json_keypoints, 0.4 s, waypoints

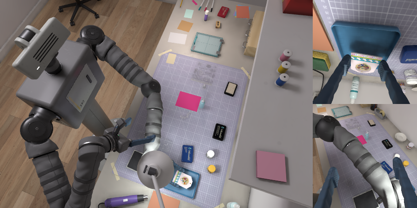R 415 -87 386, 34 65 -68, 93 -32 17, 124. L 622 -177 64, 57 -4 -82, 8 100 0, 65. Camera 628 -320 1262, -20 38 -90, 94 34 -6
{"right": {"points": [373.5, -164.9, 467.3, 347.3, -63.7, 374.2, 481.8, -109.5, 398.0]}, "left": {"points": [554.0, -171.6, 162.8, 625.3, -134.6, 64.1, 618.6, -218.9, 63.9]}}

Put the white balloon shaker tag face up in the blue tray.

{"left": {"points": [552.7, -172.1, 156.3, 624.4, -136.7, 57.7, 617.5, -219.0, 57.8]}}
